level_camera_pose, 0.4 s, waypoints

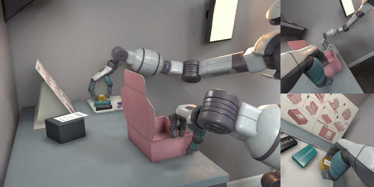R -237 387 1684, 0 100 1, -99 0 -10, 48, tips 22 23 153, 30 93 155, 6 91 154. L 115 354 879, -17 89 42, 32 46 -83, 50, tips 22 -23 153, 30 -93 154, 6 -94 154. Base. Camera 1283, -1 22 97, 100 5 0
R441597671500600501401500490048t500500500i500500500m500500500 L529589470483589542532546417050t500500500i500500500m500500500 B500500500

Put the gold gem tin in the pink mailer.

R440587671500600501401500490033t501512498i500491499m500494499 L529591470484590540531543415035t499500500i501509499m500500501
